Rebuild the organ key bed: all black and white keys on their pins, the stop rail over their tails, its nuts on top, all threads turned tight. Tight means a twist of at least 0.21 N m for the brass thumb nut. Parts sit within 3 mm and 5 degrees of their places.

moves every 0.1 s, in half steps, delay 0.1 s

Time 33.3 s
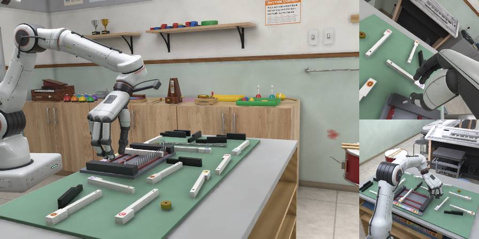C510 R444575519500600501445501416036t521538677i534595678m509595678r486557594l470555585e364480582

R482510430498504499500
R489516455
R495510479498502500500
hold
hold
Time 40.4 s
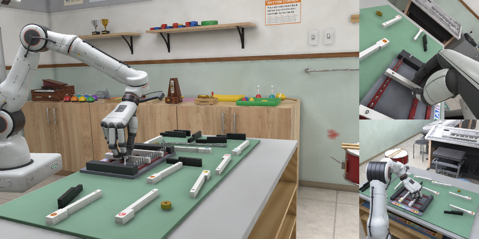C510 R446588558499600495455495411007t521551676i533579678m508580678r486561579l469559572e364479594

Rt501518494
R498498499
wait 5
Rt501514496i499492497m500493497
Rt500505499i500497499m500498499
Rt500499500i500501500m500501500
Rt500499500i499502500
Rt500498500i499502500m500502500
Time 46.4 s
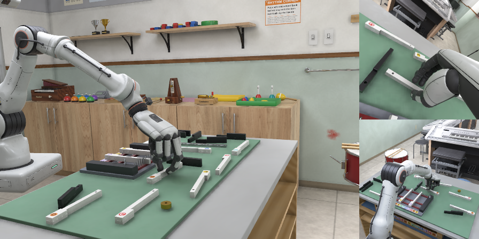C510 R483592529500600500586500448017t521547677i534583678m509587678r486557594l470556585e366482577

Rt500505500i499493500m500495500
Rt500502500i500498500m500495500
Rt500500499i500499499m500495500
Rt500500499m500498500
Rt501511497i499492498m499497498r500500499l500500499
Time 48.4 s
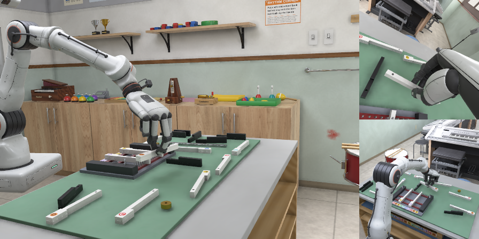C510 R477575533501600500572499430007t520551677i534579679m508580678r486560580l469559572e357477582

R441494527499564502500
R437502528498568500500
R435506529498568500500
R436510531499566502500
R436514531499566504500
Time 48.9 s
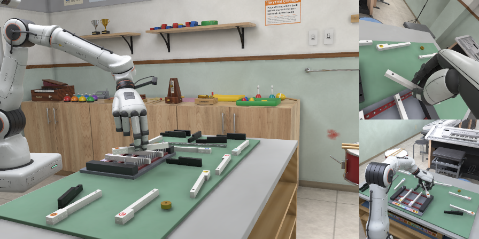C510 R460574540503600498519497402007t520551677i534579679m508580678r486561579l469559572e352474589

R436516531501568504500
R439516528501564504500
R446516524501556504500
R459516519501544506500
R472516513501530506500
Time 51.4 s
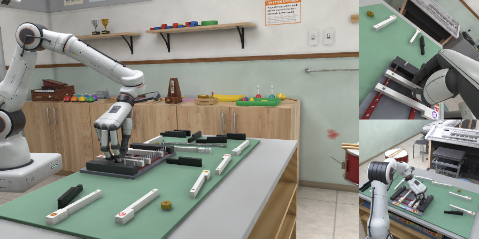C510 R442587548499600496452496412007t520551677i534579679m508580678r486561579l469559572e362478591

R498506500
R498498500
hold
hold
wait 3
Rt502513496i499492497m500494497
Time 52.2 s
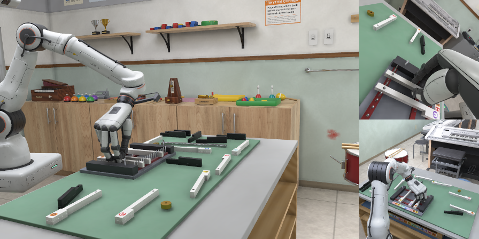C510 R442588548499600496452496412007t520551677i534579679m508580678r486561579l469559572e362478591

Rt500502500i500499500m500499500
Rt500499500i500501500m500501500
Rt500499500i499502500m500502500
Rt500499500i499502500m500503500
Rt500498499i500503500m500503500
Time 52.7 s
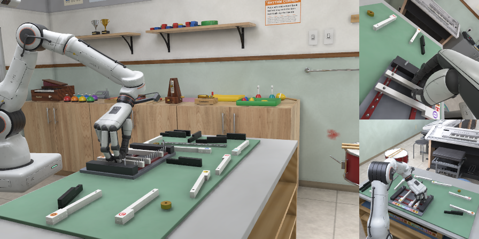C510 R442588548499600496452496412012t520548677i534580679m508581677r486561579l469559572e362478591

Rt501496499i500507499m500507500r500498503l501498503
Rm500508500r500496505l500498504
Rt501499500i500504499m501508501r500497509l501497508
Ri500501500r500499506l500500506
R498498499m501505502r500499504l501499503
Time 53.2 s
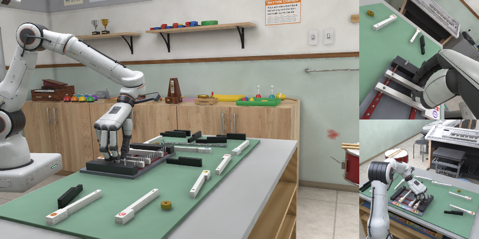C510 R442587549499600496452496412021t521545676i533587678m509587676r486558586l469556578e362478591

R498494499t500501500r500500503l500500502
R498484499m500504502r500500503l500500502
R500474500m500503502r500500503l500500502
R500472500m500498500r500500503l501500502
R498482500m500495499r500500503l501500502
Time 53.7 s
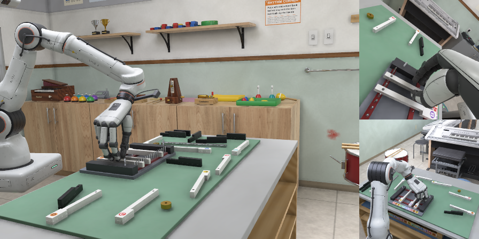C510 R442584548499600496452496412022t521546677i533587678m509592679r486557591l469556582e361478591

Rl501500502
Rl500499502
hold
R499494494500498500500t500495500i500505500m500505500
R502480485500492500500t500492500i500508500m500508500l501500500
R510470465500480500500
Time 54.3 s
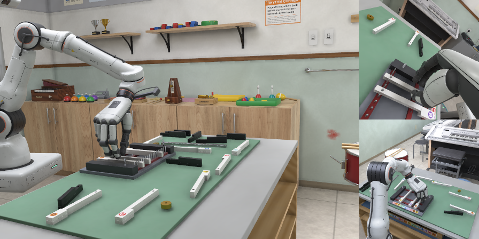C510 R442582548499600496453496412021t521545677i533588678m509588678r486558594l469555585e360477591

R518472433500462500500
R524482407502448500500
R530486389501440498500
R533488378501434498500
R535490376500430498500
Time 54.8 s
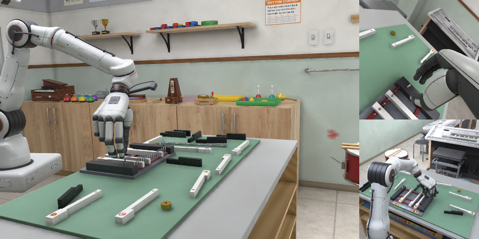C510 R448577529499600497488497401036t521538677i533595678m509595678r486558594l470556584e354475587

R534492382499434496500
R529494396499442496500
R526492407499450496500
R522494416497454497500
R520496423497460497500
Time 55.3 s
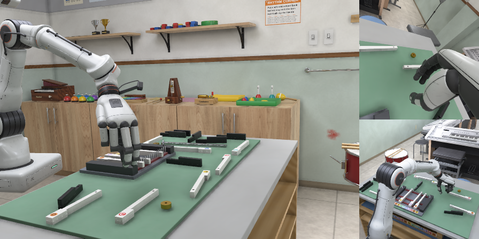C510 R457576500499600500545501411036t521538677i533595678m509595678r486558594l470556584e354476576

R519496429499464496500
R518496432499464496500
R518498432499464496500
R520500431500464498500
R520500433500462498500
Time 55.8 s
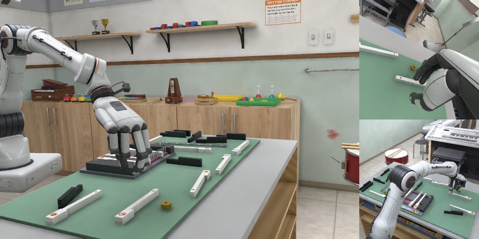C510 R463575480499600500574500433036t521538677i533595678m509595678r486558594l470556584e359483563

R518506440501466496500
R514514449501472496500
R509514469500482498500
R503506489500492498500
hold
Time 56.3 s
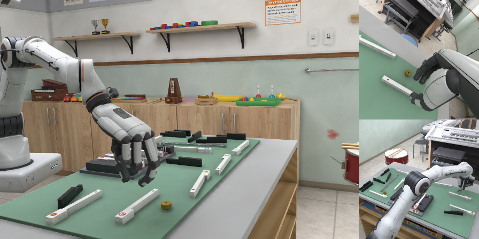C510 R467578465499600500590501456036t521538677i533595678m509595678r486558594l470556584e366494549

hold
hold
hold
hold
R499498504
hold
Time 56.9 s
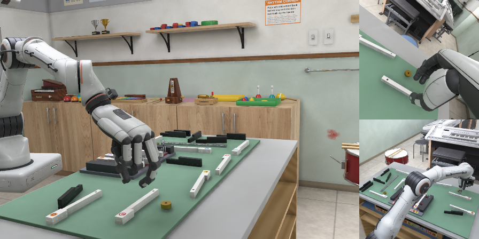C510 R467578465500600500590500456036t521538677i533595678m509595678r486558594l470556584e366494549

hold
hold
R500520502t500505500i500496500m500496500
R500544500t500506500i500495500m500495500
R498560500500502500500m500495500
R498556500t500504500i500495500m500495500
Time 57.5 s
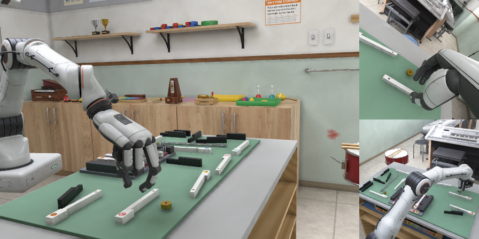C510 R468583465500600500590500457029t521542677i533592678m509592678r486558594l470556584e366495548

R499544502t500504500i500495500m500495500
R499528502i500495500m500495500
Rt500504500i500495500m500495500
R499500502t500504500i500495500m500495500
Rt500504500i500495500m500495500
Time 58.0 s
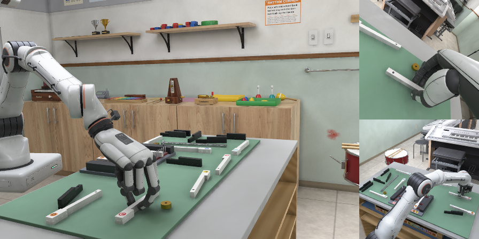C510 R468593465500600500590500456016t521548677i533585678m509585678r486558594l470556584e368497547

Rt500504500i500495500m500495500
Rt500501500i500499500m500499500
Rt501508498i499497499m499497498r500500498l500500499
Rt501516495i499494497m499494496r500500496l500500496
Rt502521493i498491496m499491495l501500496
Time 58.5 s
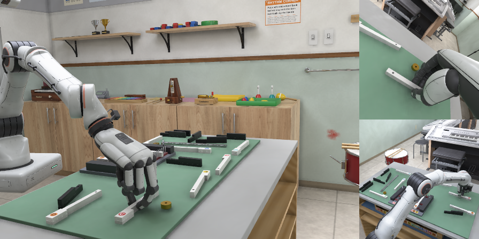C510 R468593465500600500590500456010t521550677i533581678m509581678r486558593l470556584e368497547

R498498500t502519493r500500496l501501496
Rt502519493i498490497m500490496r500500496l501501496
Rr500500496
Rr499501496l500501497
R499496502r499501496l500501497
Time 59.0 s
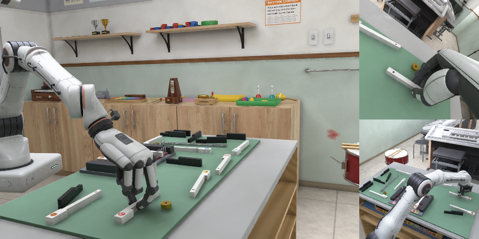C510 R468593465500600500590500456008t522552676i533581678m509580678r486557587l470557578e368497547

R498484507
R495470514500504500500r500501496l500501497
R488458536500516500500
R484458560500528500500
R483464570500534498500r500502498l500501499
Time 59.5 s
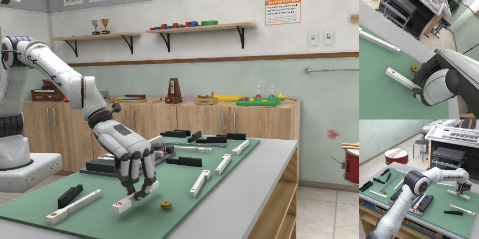C510 R466587470500600500586500448008t522552676i533580678m509580678r486559581l469558573e366493551

R481474573500534500500
R481478573500534500500
R481480571500534502500
R481482573500534502500
R482482575500536502500
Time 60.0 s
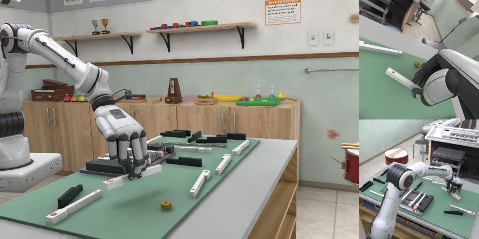C510 R461581489502600500564499424008t522552676i533580678m510580678r486560580l469559573e358480568

R479480582500538502500
R476480591500544502500
R472480600500548500500
R470480611500554500500
R469480615500556502500
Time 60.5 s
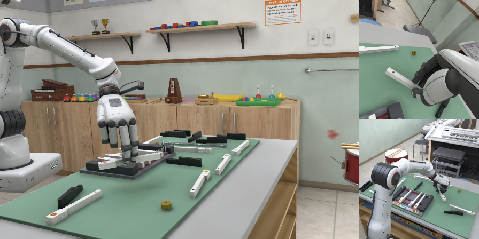C510 R455576513504600498529497404008t522552676i533580678m510580678r486560580l469559573e351474581

R470482619503558503500
R470486619502558501500
R470492619502558501500
R471504613503554503500
R477524588503542503500
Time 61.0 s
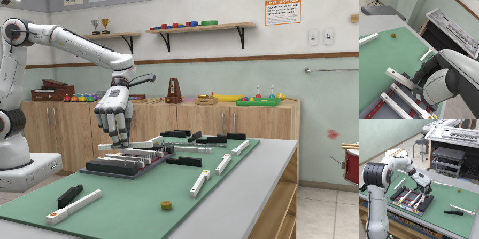C510 R448572544505600495475496403008t522552676i533580678m510580678r486560580l469559573e350473590

R484540558503528503500
R490540527503514503500
R496530509
R498516500
R498504499502500501500
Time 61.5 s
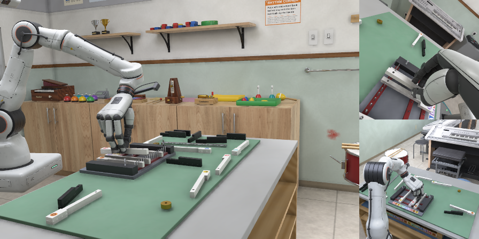C510 R445580555503600495458496409008t522552676i533580678m510580678r486560580l469559573e357476593

hold
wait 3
R498498499
R497498497
hold
hold
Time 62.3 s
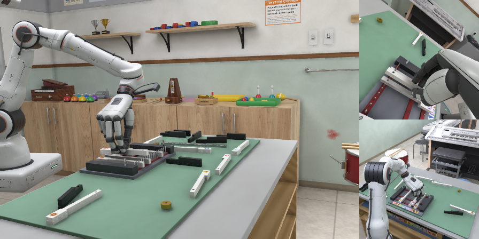C510 R445580555502600495458497409008t522552676i533580678m510580678r486560580l469559573e358476593

hold
R498498500498502500500
R499500502496502501500
R499504502
R498508500
R498510499
